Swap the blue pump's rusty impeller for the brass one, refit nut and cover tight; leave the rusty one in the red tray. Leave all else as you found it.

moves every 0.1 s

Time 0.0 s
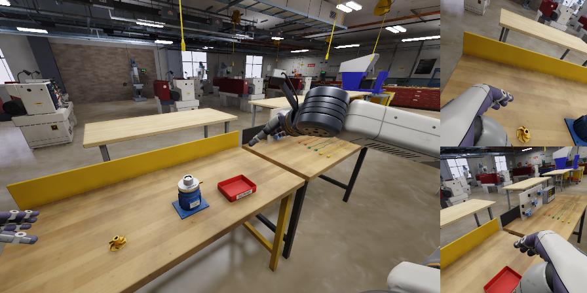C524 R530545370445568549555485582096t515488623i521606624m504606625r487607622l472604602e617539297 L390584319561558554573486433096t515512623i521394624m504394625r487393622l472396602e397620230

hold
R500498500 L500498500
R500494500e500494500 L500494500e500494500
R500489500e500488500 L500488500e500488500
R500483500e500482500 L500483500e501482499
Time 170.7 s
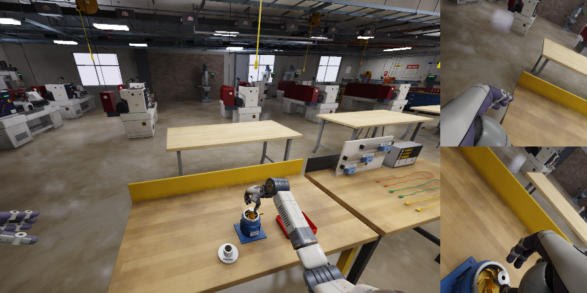C525 R538653411500600505439496579032t515523624i524571625m506570625r490540566l478540559e569629311 L390585319560559554573486433096t515512623i521394624m504394625r487393622l472396602e397620230

R501514504490449497500e503461543
R501513501497453500500e495467535
R500512499500466501500
R500510500500477501500
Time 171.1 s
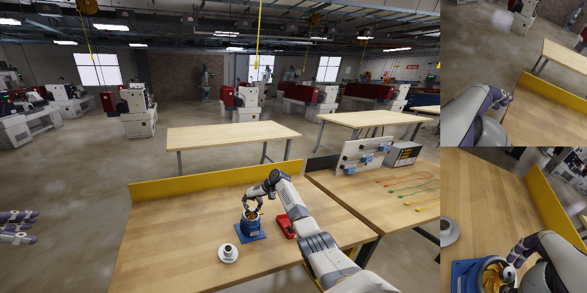C524 R539658412500600500406500534032t515523624i524571625m506570626r490540566l478540559e568616326 L390585319560558554573486433096t515512623i521394624m504394625r487393622l472396602e397620230

R500506500500489500500
R500502500
hold
R500500500500500500500
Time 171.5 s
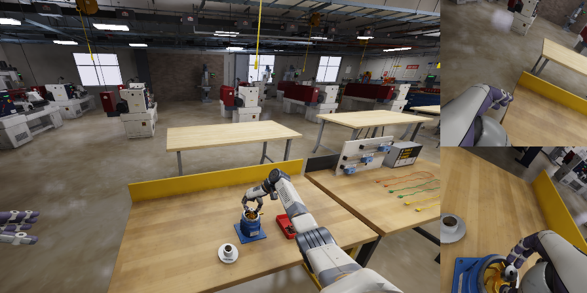C524 R539659411500600500404500528032t515523624i524571625m506570626r490540566l478540559e567614328 L390585319561558554573486433096t515512623i521394624m504394625r487393622l472396602e397620230

hold
hold
hold
Rt500504500i500495500m500494500
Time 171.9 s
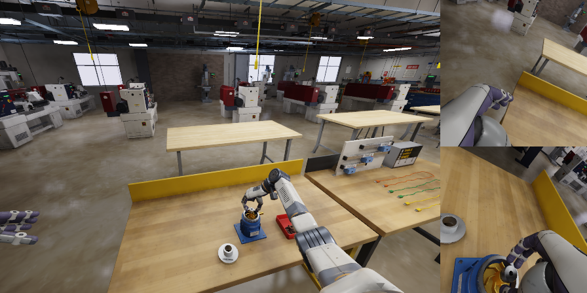C524 R539659412500600500404500528032t515523624i524571625m506570626r490540566l478540559e567614328 L390585319561558554573486433096t515512623i521394624m504394625r487393622l472396602e397620230

R500500499500501500500
Rt500504500i500495500m500494499
R500501500500502500500t500504500i500495500m500494499
R500500501500504500500i500495500m500499500
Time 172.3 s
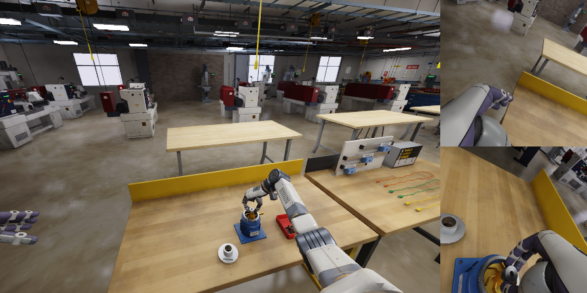C524 R539659412500600500405500530021t515528624i524564626m506563625r490540566l478540559e567614328 L390585319561558554573486433096t515512623i521394624m504394625r487393622l472396602e397620230

R500500500500506500500t500503500i500495500
R500500500500513500500i500498499m500498499
R500501500500521500500t500509498i499496498m500495498r500500498l501500499
R500500500500532500500r500500497l501500497
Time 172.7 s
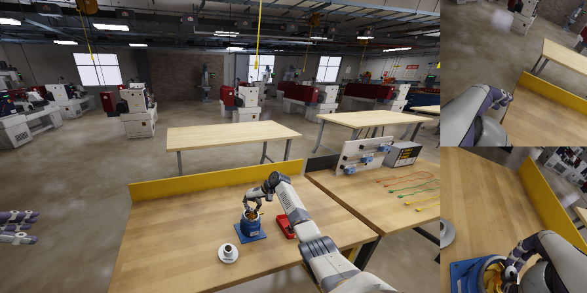C524 R539659412500600500413500550018t514529624i524562625m506562625r490540565l479540559e568618324 L390585319561558554573486433096t515512623i521394624m504394625r487393622l472396602e397620230

R500500500500542500500t501508498
R500500500500550500500t502509498i499496499r500500497e495528472
R500500500500554500500t503510497i499495499m500495498r500500497l500500498
R500500500500556500500t503512496i499494498m500494498l500500498
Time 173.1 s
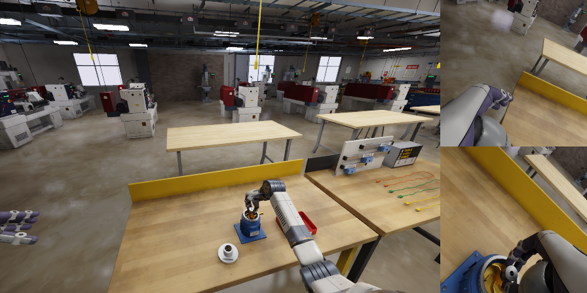C524 R539659411500600499464500593018t515530624i524563625m507562625r490540561l479540556e567628313 L390585319561558554573486433096t515512623i521394624m504394625r487393622l472396602e397620230

R500500501500557499500t503513496i499493498r500500497l500501498
R500500501500556499500t502515495i498492497m499493497r500500497l500501498
R499500501500557499500i498492498l500501498
R499500501500556499500r500501498l500501498
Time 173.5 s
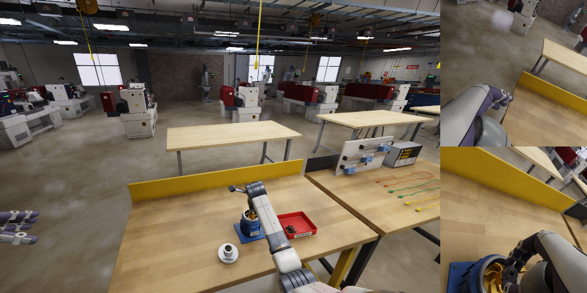C524 R539659412499600500540500592017t515530624i524562625m506561624r490540558l478541553e553634311 L390585319560558554573486433096t515512623i521394624m504394625r487393622l472396602e397620230

R500500501500557499500m500494498l500501498
R500500501499557499500
R500500501499557500500t503516495r499501499
R500500501499556500500
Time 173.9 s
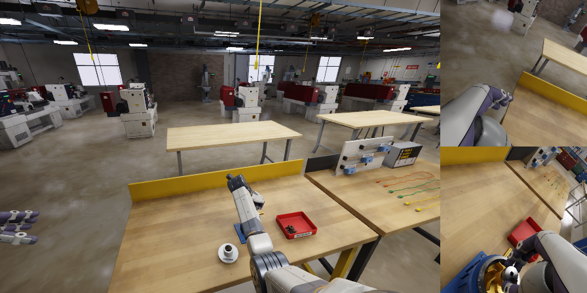C524 R539659412499600501593501538017t514529624i523561625m506561625r490541557l478542551e534627319 L390585319560558554573486433096t515512623i521394624m504394625r487393622l472396602e398620230

R500500500499555499500
R500500500499542499500t504516495i499494498r500501499
R500500500499529499500
R500500500499515500500
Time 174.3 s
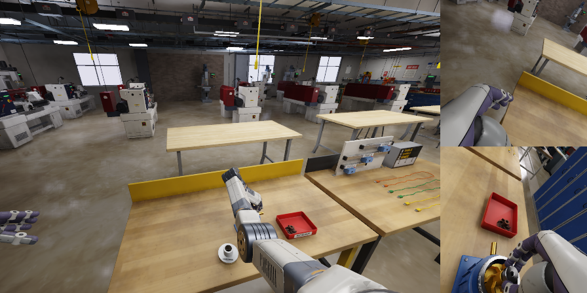C524 R539659412501600501599499486017t514530624i524561625m506562625r490542556l478542551e526611331 L390585319560558554573486433096t515512623i521394624m504394625r487393622l472396602e398620230

hold
hold
Rt504513497i499494498m500495498r500501499
Rt503510498i499496499m500496499
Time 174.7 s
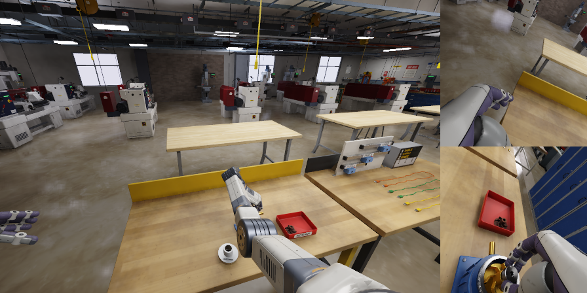C524 R539659411500600500599500484017t515530624i524562625m506562625r490542556l478542551e525609333 L390585319561558554573486433096t515512623i521394624m504394625r487393622l472396602e397620230

R500500501500499500500t502505499i499498499m500498499
R500500501500497500500t500501500i500499500m500499500r500499500
R500500500500492500500t500498500i500502500m500502500
R500500500500485500500t500496500i500504500m500504500
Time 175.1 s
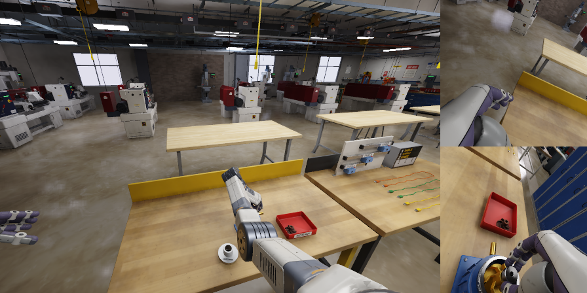C524 R539659412500600500599500489020t514528624i524563625m506563625r490542556l478542551e526611332 L390585319561558554573486433096t515512623i521394624m504394625r487393622l472396602e397620230

R500501500500475500500i500504500
R500501500499464500500m500503500
R500500500499455500500t500500499i500503500m500503500r500499502l501498502
R501500500500448501500t501500500r500499506l501498503
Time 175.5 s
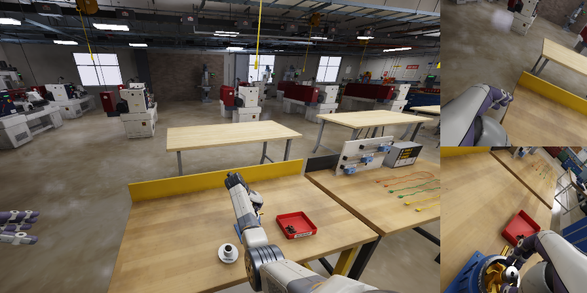C524 R538659412500600499591500542027t515525624i524567625m506567625r490541557l479541552e531624322 L390585319561558554573486433096t515512623i521394624m504394625r487393622l472396602e398620230

R501500499500444501500m500502500r500499505l500498506e540532469
R501500499500442500500
R500500500501442500500r500501504
R500500501501443501500l501500502
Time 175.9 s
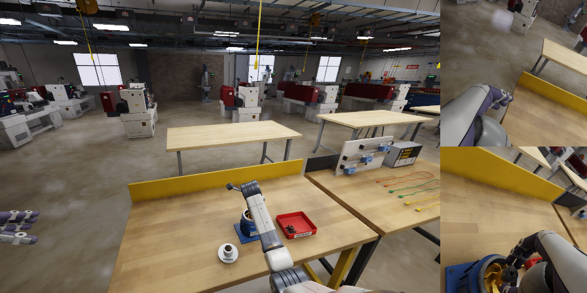C524 R538659411501600500535500594029t515525624i524568625m506569625r490541563l478539557e547634312 L390585319561558554573486433096t515512623i521394624m504394625r487393622l472396602e397620230

R501500500500443501500
R501499500500442501500r500500502l501500502
R501500500500442501500
R501500501500443501500r500499501l500500501
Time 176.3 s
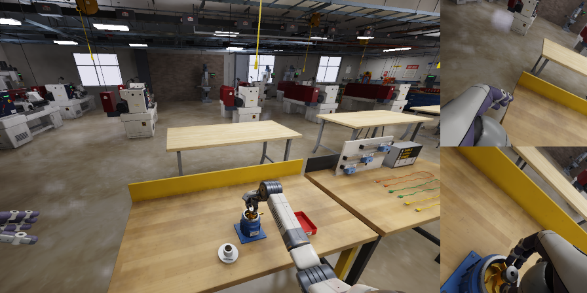C524 R538659411501600500457500590029t515525624i524568625m506569625r490541566l479539560e565630312 L390585319561558554573486433096t515512623i521394624m504394625r487393622l472396602e397620230

R501500501499443501500
R501499502499444501500
R501499501500451502500
R501499501500463502500
